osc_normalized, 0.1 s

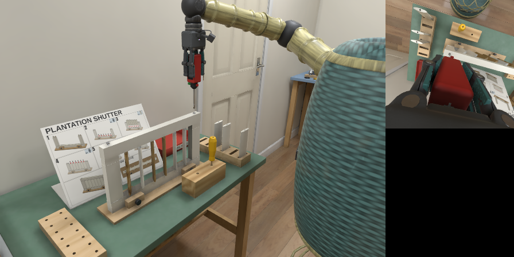R 652 -207 432, -1 -1 -100, 20 98 -1, 42. Base. Camera 113 673 623, 48 -78 -39, -85 -53 0

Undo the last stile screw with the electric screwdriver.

[0.000, 0.000, 0.000, 0.000, 0.000, 0.000, 0.43, 0.000, 0.000, 0.000]
